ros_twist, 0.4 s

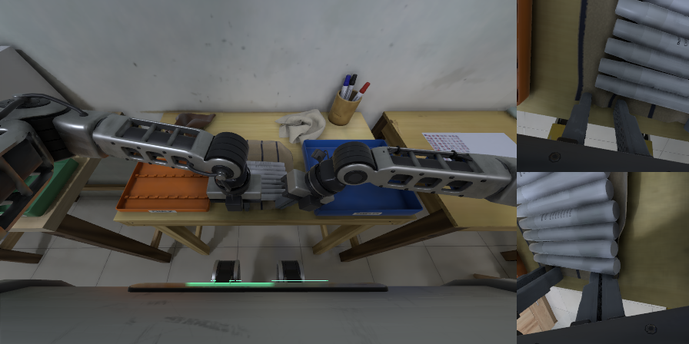R 294 -60 17, 1 51 -86, 0 -86 -51, 2. L 289 49 13, 0 0 -100, 0 -100 0, 27. Base. Head 0 56. Camera 111 0 441, 56 0 -83, 0 -100 0

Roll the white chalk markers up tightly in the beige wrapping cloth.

right_twist: {linear: {x: 0.000, y: 0.000, z: 0.000}, angular: {x: 0.00, y: 0.00, z: 0.00}}
right_gripper: {position: 0.000}
left_twist: {linear: {x: 0.000, y: -0.002, z: 0.001}, angular: {x: 0.00, y: 0.00, z: 0.00}}
left_gripper: {position: 0.023}
cmd_vel: {linear: {x: 0.000, y: 0.000}, angular: {z: 0.000}}
head: {pan: 0.00, tilt: 0.00}
